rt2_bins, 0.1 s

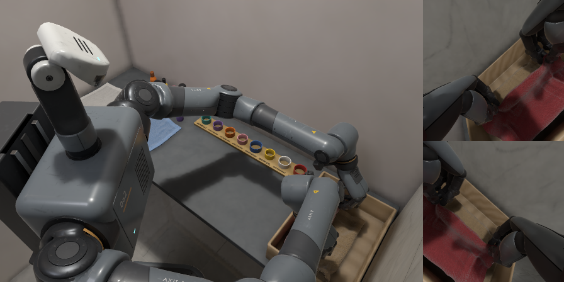R 564 24 101, -14 9 -99, 84 -51 -17, 0, tips 17 45 120, 25 60 125, 6 61 125, -13 53 121. L 662 159 102, -14 10 -98, -73 66 18, 0, tips 16 -46 121, 24 -58 125, 6 -56 124, -13 -50 120. Base. Camera 353 -396 933, -9 69 -72, 100 8 -4

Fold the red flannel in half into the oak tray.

0 131 126 126 128 128 128 255 128 128 128 128 128 128 128 128 128 128 128 128 131 125 125 128 128 128 255 128 128 128 128 128 128 128 128 128 128 128 128 128 128 128
